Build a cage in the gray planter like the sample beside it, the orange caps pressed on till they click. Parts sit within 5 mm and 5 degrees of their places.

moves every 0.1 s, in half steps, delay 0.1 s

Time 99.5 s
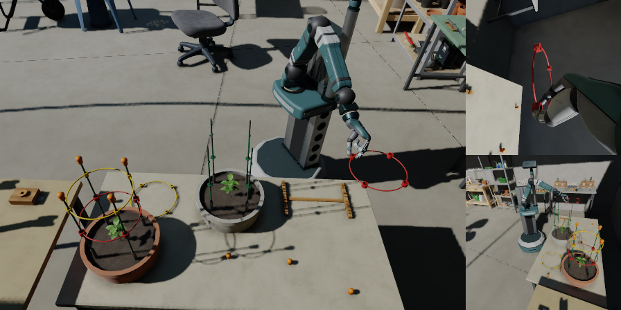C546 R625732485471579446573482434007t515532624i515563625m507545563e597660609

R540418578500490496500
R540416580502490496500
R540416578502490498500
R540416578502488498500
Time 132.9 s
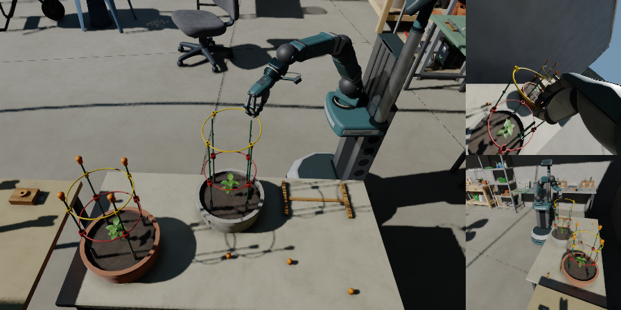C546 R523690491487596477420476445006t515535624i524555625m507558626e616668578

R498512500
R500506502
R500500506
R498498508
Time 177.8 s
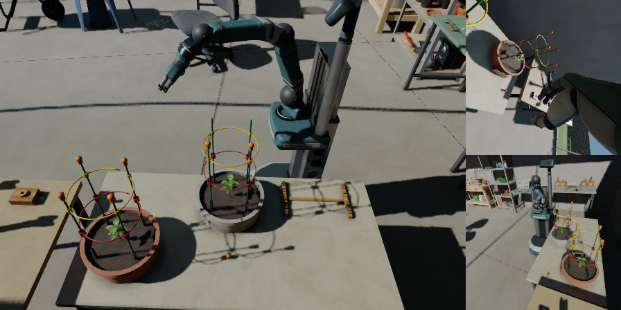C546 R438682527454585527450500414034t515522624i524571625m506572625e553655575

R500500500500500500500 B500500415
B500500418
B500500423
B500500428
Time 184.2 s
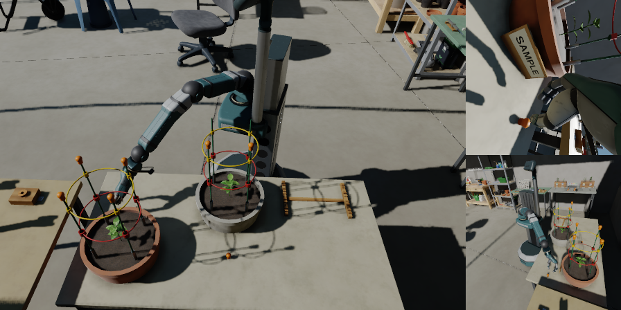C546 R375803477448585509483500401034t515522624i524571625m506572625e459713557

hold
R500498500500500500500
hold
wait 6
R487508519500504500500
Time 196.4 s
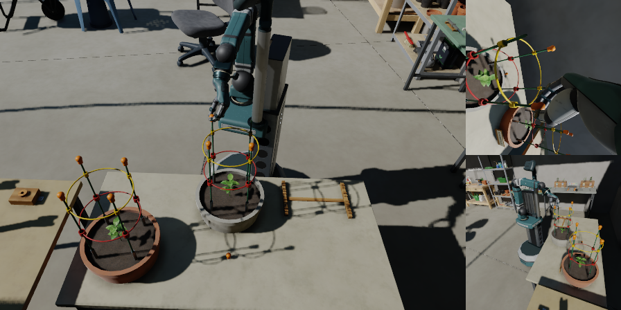C546 R483699496450584480536499407012t515533624i524560625m506560625e517651619

hold
R500494502
Rt503517494
hold
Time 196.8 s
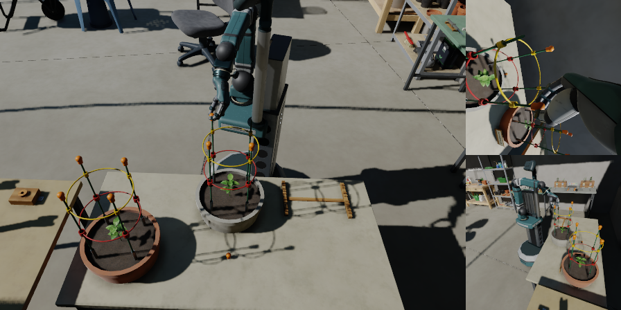C546 R483697496450584480536499407012t515533624i524560625m506560625e517651619

hold
hold
R500504500
R500508500t501512496i498493497m500494497
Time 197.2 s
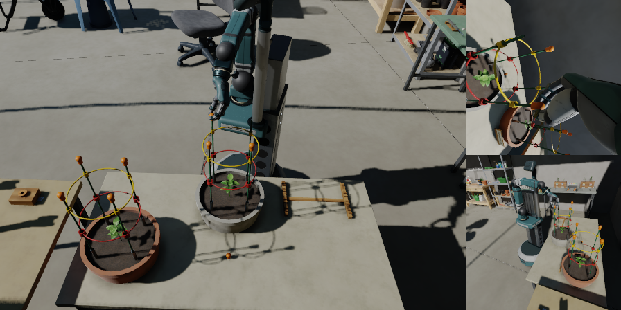C546 R483697496450584480536499407012t516533624i524560625m507560625e517651619

Rt500504499i499498499m500498499
Rt500499500i500501500m500501500
Rt500497500i500503500m500503500
Rt500495500i500505500m500505500
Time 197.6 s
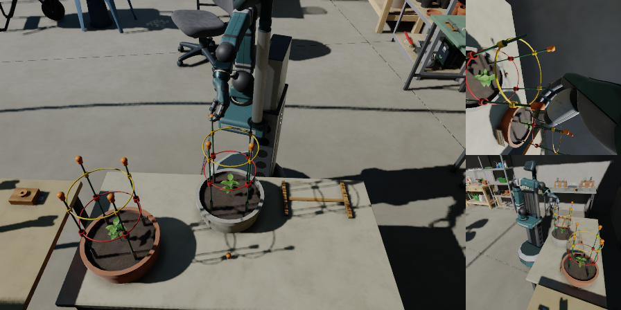C546 R483698496450584480536499407014t516532624i524561625m507561625e517651618

Rt500491500i500509500m500510500
Rt499493500m500508500
Ri500505500m500505500
hold
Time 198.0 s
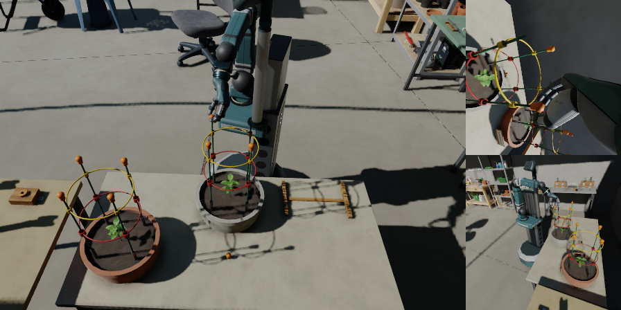C546 R483698496450584480536499407030t516524624i524569625m507570626e517651619

hold
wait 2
R510482505500498500500
R521462511500496500500
R529452512500494500500
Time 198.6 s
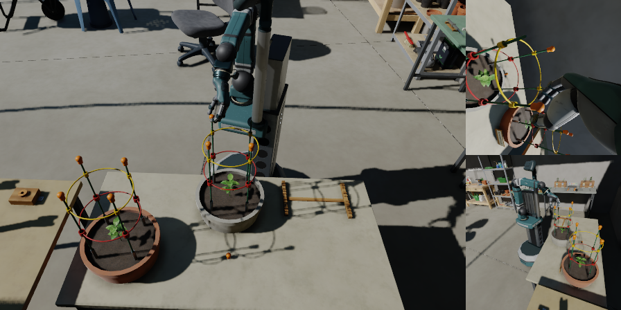C546 R484697497450584480536499407033t515523624i524571625m507571625e517651619

R531450512500494500500i500501500
R529440510500494500500
R525428511
R508430504
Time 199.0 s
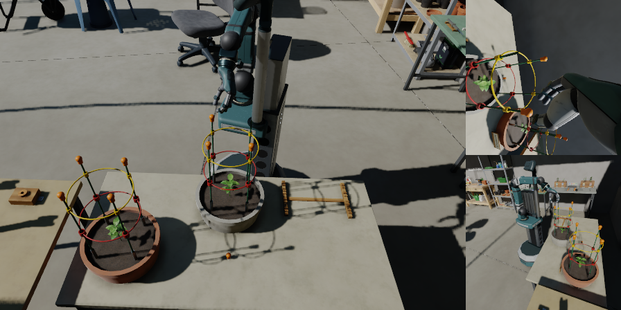C546 R489686499451584478540499408033t515523624i524571625m507571625e518652622

R496454496
R492482494
hold
hold
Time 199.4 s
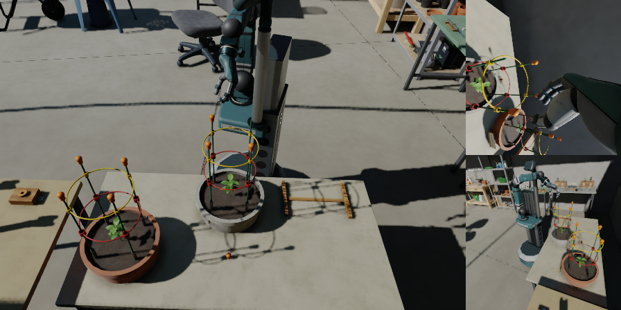C546 R490676499451584477541499409034t515523624i524572625m507571625e518652621

hold
B501500500
B509500500
B523500500
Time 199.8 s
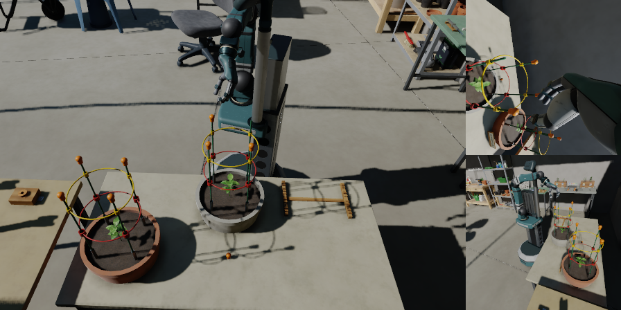C546 R490676499451584477540499409034t515523624i524572625m507571625e517652621

R496500502 B539500500
B551500500
B558500500
B559500501
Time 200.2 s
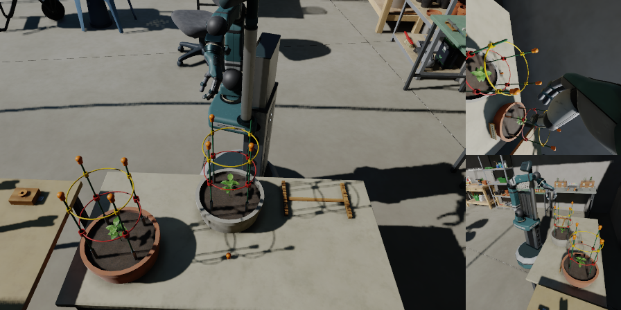C546 R474676504451584477540499409034t515523624i524572625m507571625e504652625

B553500501
B542500501
B527500500
B511500501
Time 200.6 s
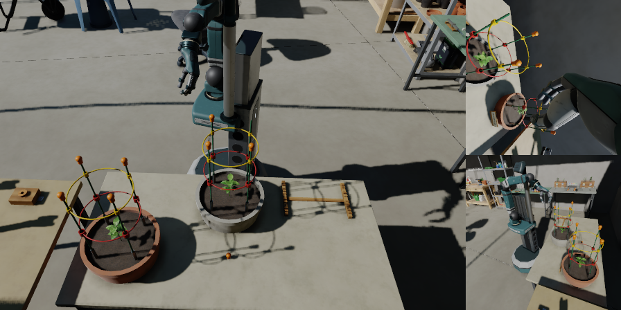C546 R454676510451584477541499409034t515523624i524572625m507571625e484652631

B505500505
B507500514
B515500524
B522501533
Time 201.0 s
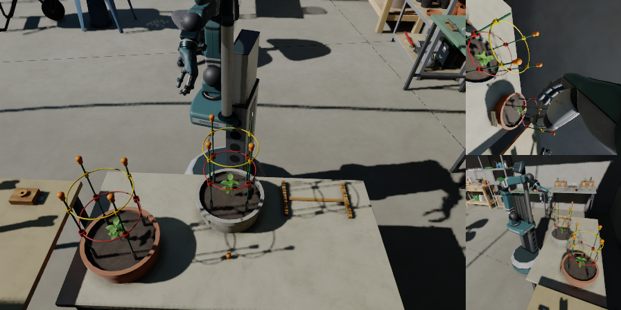C546 R454676510452584476543499410034t515523624i524572625m507571625e479652632

R502500500 B528501542
B533502550
B537502558
B542503565
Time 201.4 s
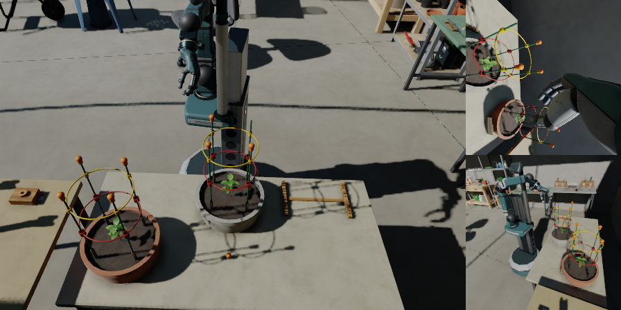C546 R457676508455584470554499416034t515523624i524572625m507571625e468652633

B546503570
R500500500 B550503575
B552504579
R502500500 B554504584
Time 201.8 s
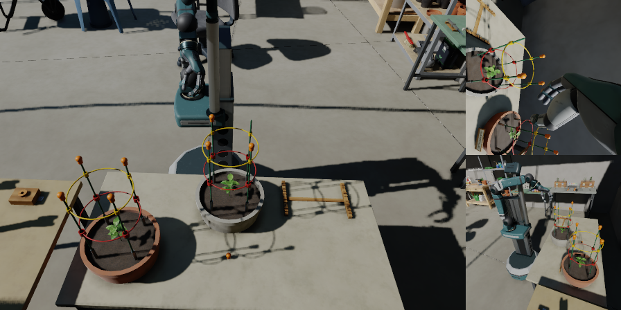C546 R462676507462584462570499428034t515523624i524572625m507571625e449652631

B555505585
B556505585
B557505586
R502500500 B557505585
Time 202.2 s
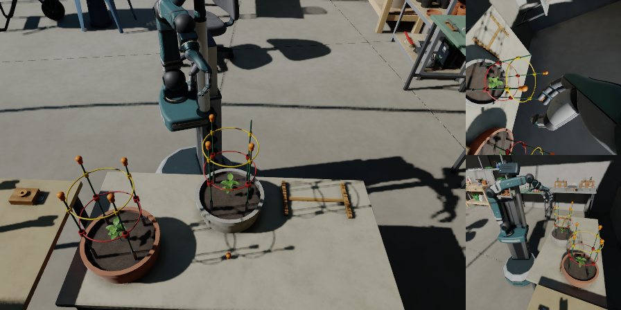C546 R469676507473584454585499448034t515523624i524572625m507571625e426652623

B555505583
B552504580
B550504575
B548504572
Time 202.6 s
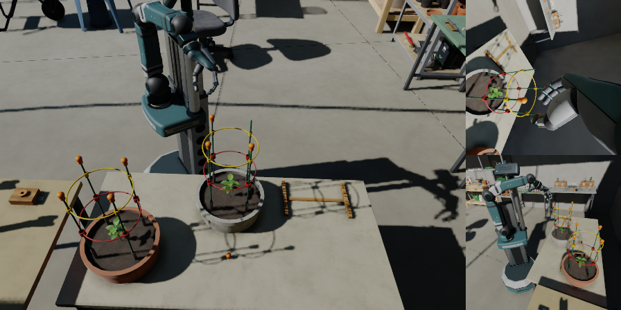C546 R475676508485584449595499470034t515523624i524572625m507571625e405652611

B544503566
B539503559
R500500500 B534502552
B529502545
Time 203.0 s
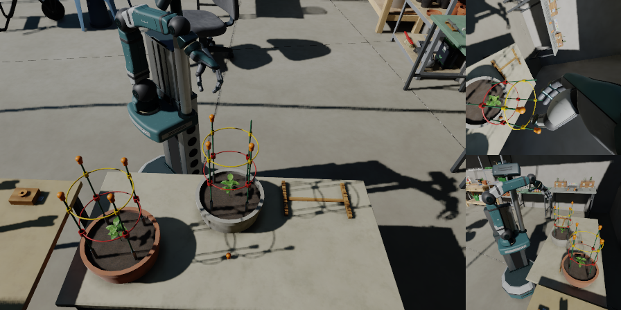C546 R480676510495584447599499488034t515523624i524572625m507571625e391652597

B524502535
B518501527
B512501518
R500500500 B506501510
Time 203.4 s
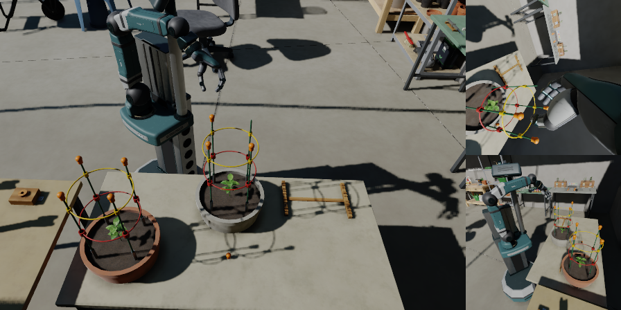C546 R481676510500584446600499497034t515523624i524572625m507571625e384652588

R500500500
hold
hold
R507514476506512496500 B500500500
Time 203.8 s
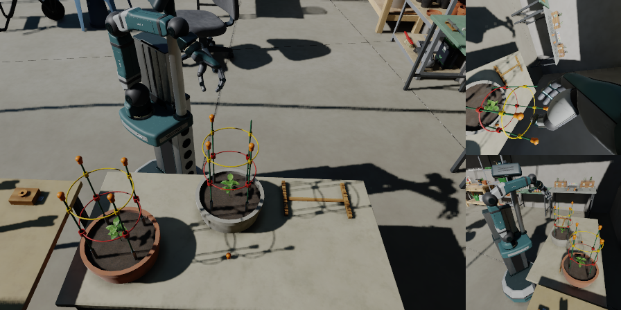C546 R482676510500584446600499498034t515523624i524572625m507571625e383652587

R513524451513522489500
R522520431517530487500
R524504425517532485500
R524492421517532485500
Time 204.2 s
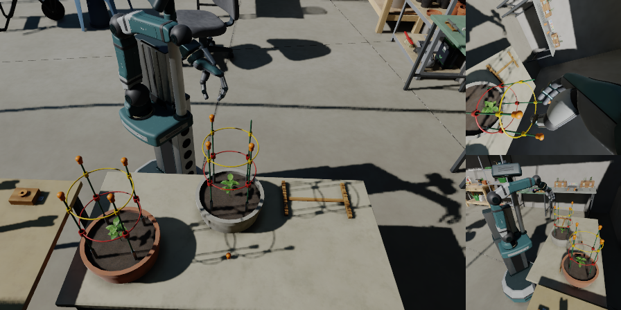C546 R485680500498589454598493482034t515523624i524572625m507571625e388651583

R522486417517532485500
R519484413517532485500
R519484411517532483500
R515490409517534483500
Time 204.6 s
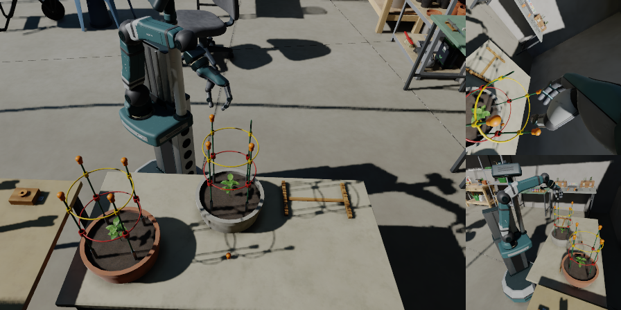C546 R489677484498594467590487459034t515523624i524572625m507571625e400653572

R511496409517534485500
R509504407515532485500
R505512408515532485500
R503522408515532485500
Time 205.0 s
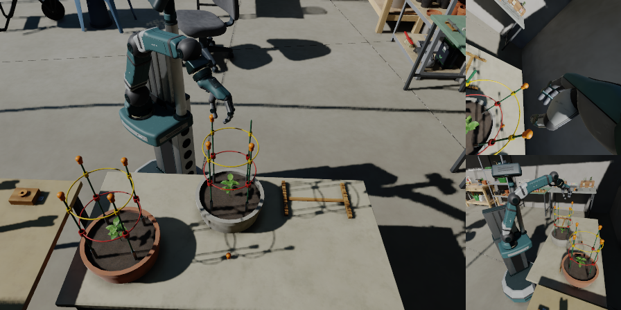C546 R492677466502598479576485437034t515523624i524572625m507571625e411659558

R499532408517532485500
R497542406517534485500
R495554406515534485500
R493564410515532485500
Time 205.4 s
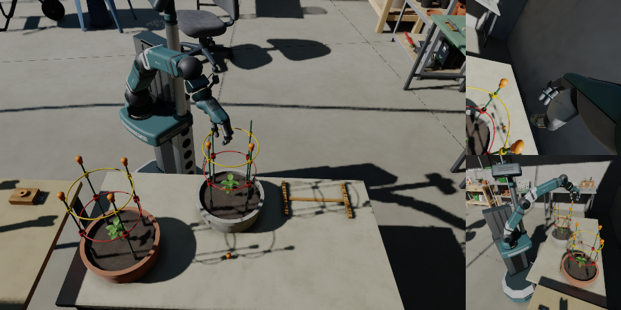C546 R493684448509599490557487419034t515523624i524572625m507571625e419669542

R489574412515532485500
R488582419513530485500
R488588423513530485500
R486592431511528485500
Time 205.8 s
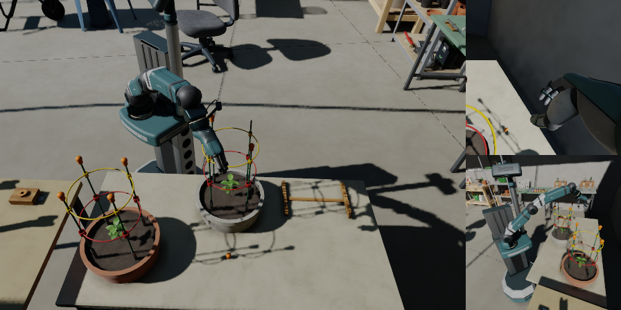C546 R491700431518598498537491407034t515523624i524572625m507571625e423681529

R486600435511526487500
R487602445509524487500
R489604449507522488500
R490606454507520490500
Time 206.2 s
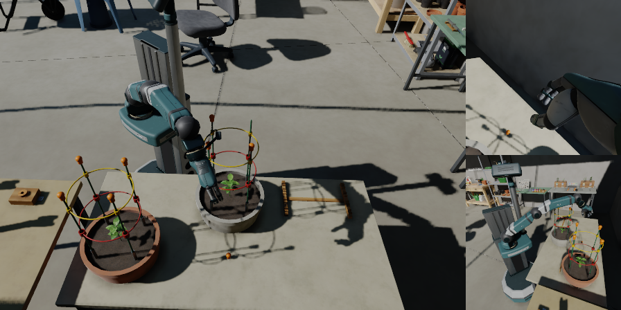C546 R489720419527596502519496402034t515523624i524572625m507571625e423691521

R490610460507520490500
R492612466505518490500
R495612472503516488500
R495614478503516490500
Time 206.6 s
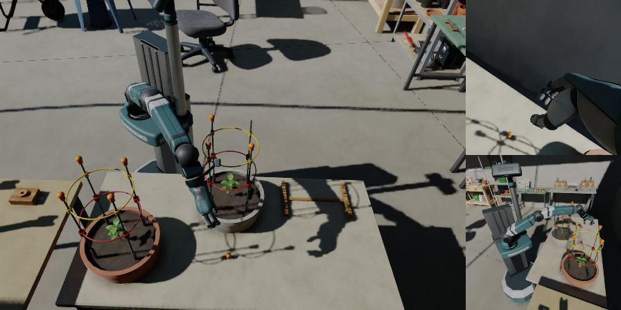C546 R488743411535594502506500400034t515523624i524572625m507571625e423697517

R497616482503514490500
R501614490501512490500
R504616496501512488500
R508616504499510488500
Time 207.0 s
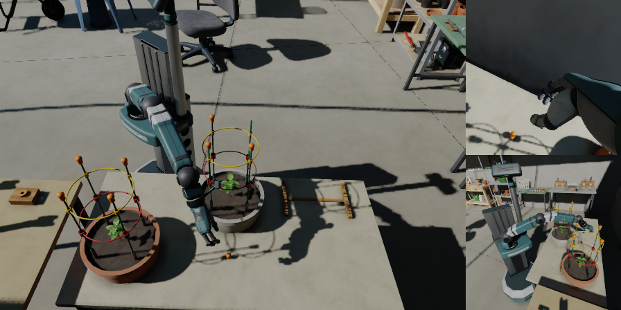C546 R488767408542591501496503400034t515523624i524572625m507571625e424703514

R513614511499508488500
R521612519497504490500
R525608525495502490500
R532596528495500490500
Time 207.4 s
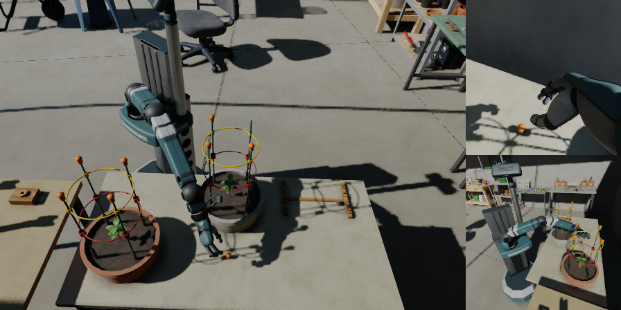C546 R492790410549587498492502400034t515523624i524572625m507571625e426710512

R533578526496498492500
R523548517
R510520507
R502500502498500498500
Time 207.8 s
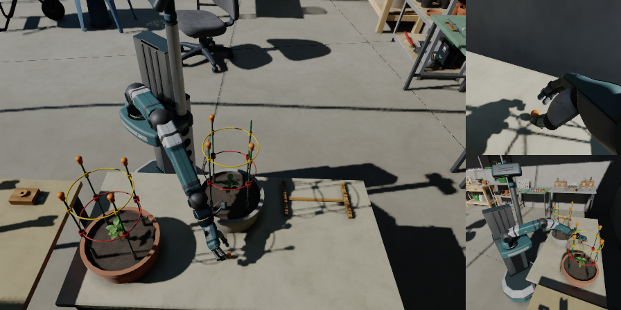C546 R498804414552585496492500400034t515523624i524572625m507571625e430718512

hold
R500500500
hold
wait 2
R500520502
